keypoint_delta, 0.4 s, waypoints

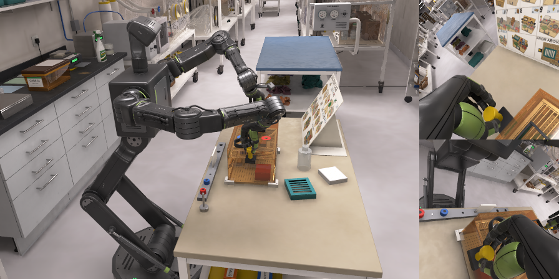R 121 664 1275, -2 100 1, -54 -2 84, 21, tips 14 29 124, 21 65 125, 4 65 126, -13 59 122, -27 61 109. L 194 665 1625, 1 100 2, -45 2 -89, 21, tips 16 -29 124, 21 -64 126, 4 -65 125, -12 -59 122, -28 -61 110. Base. Camera 1665, -2 44 90, 100 5 0

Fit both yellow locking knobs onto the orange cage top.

R498501500481500508523501492t502512497i499493498m500494498 L498501501500499521507500475t499489497i499504499m500504498r500499500l500500500 B500500500
